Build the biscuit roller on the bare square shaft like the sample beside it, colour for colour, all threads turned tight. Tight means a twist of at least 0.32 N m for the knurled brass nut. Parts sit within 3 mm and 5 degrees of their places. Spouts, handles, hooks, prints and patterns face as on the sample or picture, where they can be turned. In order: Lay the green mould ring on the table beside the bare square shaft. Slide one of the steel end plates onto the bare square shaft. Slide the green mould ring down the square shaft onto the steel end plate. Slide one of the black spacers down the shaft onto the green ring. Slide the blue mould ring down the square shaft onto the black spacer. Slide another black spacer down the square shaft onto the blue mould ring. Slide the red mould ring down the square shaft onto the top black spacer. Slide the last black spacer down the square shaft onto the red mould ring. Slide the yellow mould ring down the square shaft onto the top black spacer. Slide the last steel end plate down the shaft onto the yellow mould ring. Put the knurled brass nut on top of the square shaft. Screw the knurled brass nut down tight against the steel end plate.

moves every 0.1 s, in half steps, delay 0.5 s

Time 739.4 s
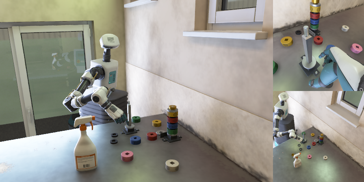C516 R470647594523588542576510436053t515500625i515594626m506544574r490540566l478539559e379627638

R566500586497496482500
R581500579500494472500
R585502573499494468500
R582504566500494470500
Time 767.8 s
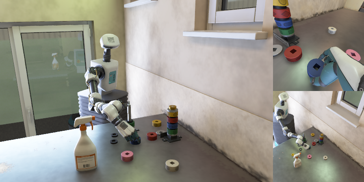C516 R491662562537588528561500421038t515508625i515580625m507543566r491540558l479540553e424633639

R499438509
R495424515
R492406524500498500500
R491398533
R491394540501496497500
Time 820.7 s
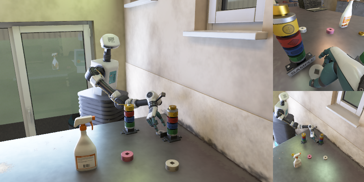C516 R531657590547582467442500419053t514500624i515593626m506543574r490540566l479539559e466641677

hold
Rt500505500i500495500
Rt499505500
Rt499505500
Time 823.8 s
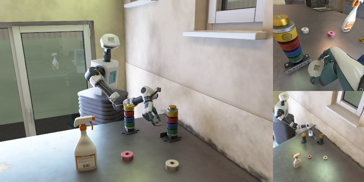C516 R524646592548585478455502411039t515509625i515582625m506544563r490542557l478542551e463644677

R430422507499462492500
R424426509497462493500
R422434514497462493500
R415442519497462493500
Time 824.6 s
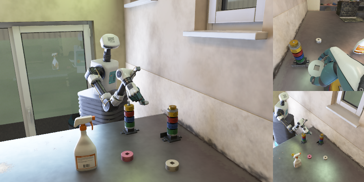C516 R503612592556582505507501400039t515509624i515582625m506545563r490542556l478542551e447638653

R472504510
R487500505502500499500
hold
hold
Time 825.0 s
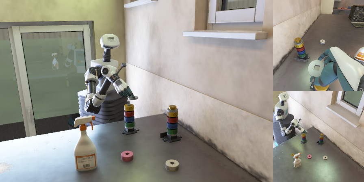C516 R487607597555582516529499404039t515509624i515582625m506545563r490542556l478542551e417635639

hold
hold
hold
hold
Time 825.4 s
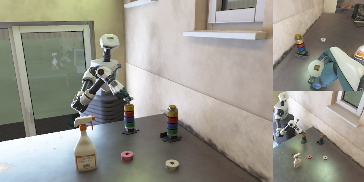C516 R481609599555581519532500405039t515509624i515582625m506545563r490542556l478542551e396630636

hold
R503500501
R503508503500502500500
R503512503
R501514504
R499518503
R499524503
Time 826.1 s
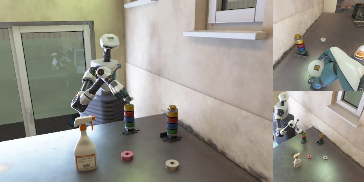C516 R481609598555581519532500405039t515509624i515582625m506545563r490542556l478542551e395629635

R499524503
R501520504
R501514504
R501510504
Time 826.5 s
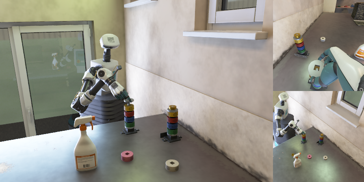C516 R482612598555581519531501405039t515509624i515582625m506545563r490542556l478542551e395631636

hold
hold
hold
Rt500505500i500496500
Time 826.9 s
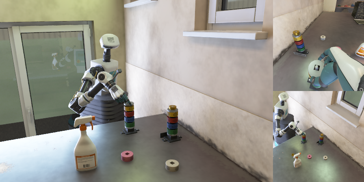C516 R482617598555581519531501405039t515509624i515582625m506545563r490542556l478542551e390632638

Rt499500500i499500500
Rt500498500i500502500
Rt500496500i500504500
Rt500492500i501509500m500499503r500499502l500499501
Rm500499506r500497503l501497503
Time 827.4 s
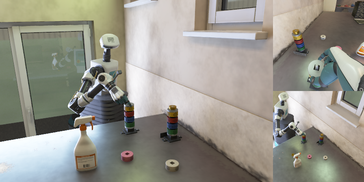C516 R482619598555581519531501405040t516509624i514583625m506545563r490542556l478542551e390632638

R500496504t499497500i500504500m500500506r500499506l501498505
Rm500500506r500499504
R494490500m500499505r500500503l500500502
R484480497t500501500m500499504r500500502l500500502
R469476492500500504500r500500502
R456484484499498515500r500500502l500500502
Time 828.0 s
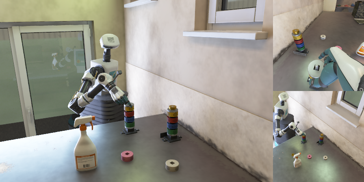C516 R482619598555581519531501405051t516501624i515591625m506544566r490541558l478540552e390632638

R451508471498496522500m500500501r500500502
R455538459498496522500r500500502l501500502
R468560448496496518500
R483570442495498510500
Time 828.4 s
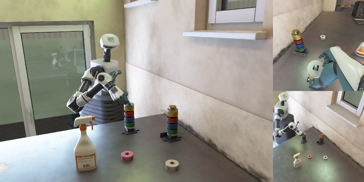C516 R480618598555581519531501405051t515501624i515592625m506543573r490540563l478539556e386629637

R496570444494498502500
R501562451495500498500
R500546460
R494530472
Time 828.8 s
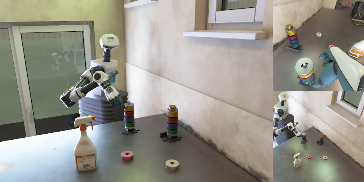C516 R471620592544588519533503406051t515502624i515592625m506543574r490540565l478539559e377619636

R492514484497500499500
hold
hold
R501496504
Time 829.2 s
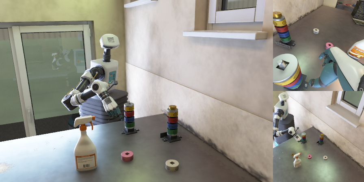C516 R469633581541590517534503406051t515502624i515592625m506543574r490540566l479539560e380626638

hold
hold
R499486503e503496501
R499472503e508488504
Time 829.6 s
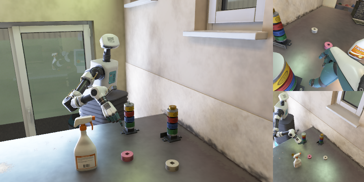C516 R468639576542589516534501406051t515502624i515592625m506543574r490540566l479539560e380628639

R499456503e513478506
R498448505e515472507
R500442504e517468506
R499446503e518468508
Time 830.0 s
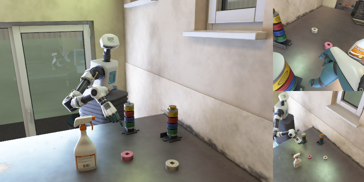C516 R468639576542589516534501406051t515502624i515592625m506543574r490540566l479539560e380628639

R501452502e516468509
R501456502e514468510
R501454504e512466508
R501454502e512464508
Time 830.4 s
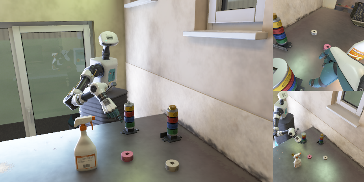C516 R468632576542589516534501406051t515502624i515592625m506543574r490540566l479539560e382624639

R499454503e509462507
R499456503e507462508
R501456502e509462507
R501456502e509460507
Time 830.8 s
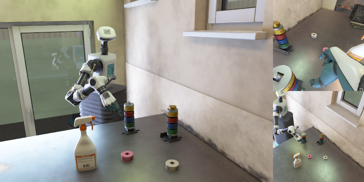C516 R468622576542589516534501406051t515502624i515592625m506543574r490540566l479539560e386617641

R501456504e507460508
R500456504e505458507
R499456503e507458506
R501460502e507460506
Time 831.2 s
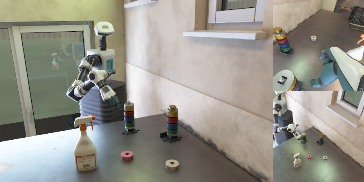C516 R467613576542589516534501406051t515502624i515592625m506543574r490540566l479539560e389610642

R501470502e503464507
R501482502e500476506
R500494504
hold
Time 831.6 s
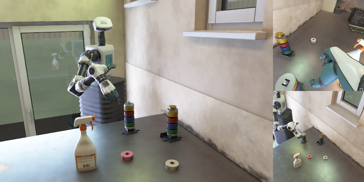C516 R468605576542589516534501406051t515502624i515592625m506543574r490540566l479539560e391602644

hold
hold
hold
R490506495t500505500i500495500
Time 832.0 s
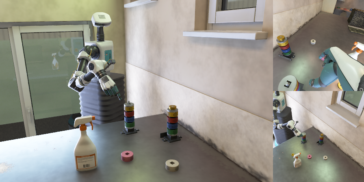C516 R468599576542589516534501406051t515502624i515592625m506543574r490540566l479539560e392595645

R477522485499500503500
R461542474497500510500t500505500i501495500
R449554466493498515500t500505500i501495500
R442564460492496518500t500501500i500499500
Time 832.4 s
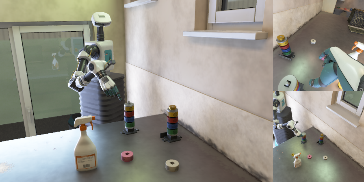C516 R468600576542589516534501406051t515502624i515592625m506543574r490540566l479539560e391595645

R437570457491496521500t500504500i500495500m500500499r500500499l500500499
R435572456491498522500t500502500i500498500m500501500r500500501l499500500
R433574457489498523500t500504500i500495500m500500499r500500499l500500499
R433574459489496523500t500501500i500501500m500500501r500500501l500500501
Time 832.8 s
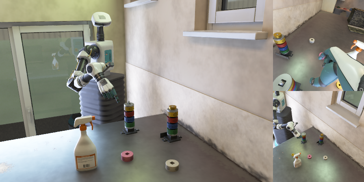C516 R464605573539591515534501406044t515506624i515587625m506543574r490540566l479539560e388595645

R434574461489496523500
R434572461489496521500t500499500
R433574463491496521500
R439568467490498519500
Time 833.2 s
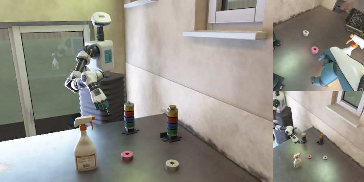C516 R451619563526596511536501407038t515510624i515582625m506544574r490540566l479539559e386595646

R450562474493498515500
R468548484495500508500
R480532492
R491516499
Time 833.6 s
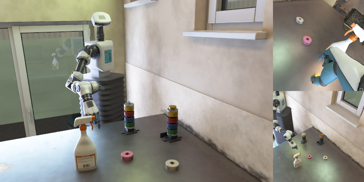C516 R437636554511599505539500408037t515511624i515583625m506544575r490540567l478539560e387597647

hold
hold
hold
hold
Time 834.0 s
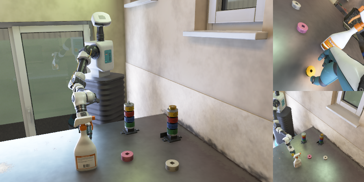C516 R426649548501600501541500409037t515511624i515583625m506544575r490540567l478539560e392597647

hold
R500494504
hold
hold
